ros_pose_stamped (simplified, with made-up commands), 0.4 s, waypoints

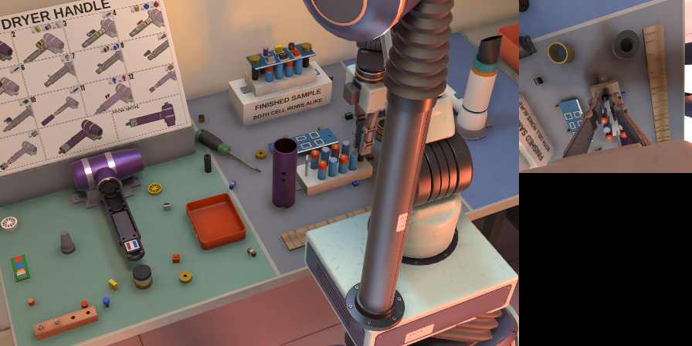R 396 -122 77, 0 -1 -100, -100 0 0, 14. Base. Camera -633 562 1125, 67 -29 -68, -39 -92 0
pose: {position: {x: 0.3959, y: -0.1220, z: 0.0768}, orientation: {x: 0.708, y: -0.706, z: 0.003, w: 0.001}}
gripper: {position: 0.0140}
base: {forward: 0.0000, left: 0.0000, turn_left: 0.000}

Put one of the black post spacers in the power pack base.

pose: {position: {x: 0.3956, y: -0.1229, z: 0.0769}, orientation: {x: 0.708, y: -0.706, z: -0.002, w: -0.001}}
gripper: {position: 0.0290}
base: {forward: -0.0001, left: -0.0001, turn_left: 0.000}
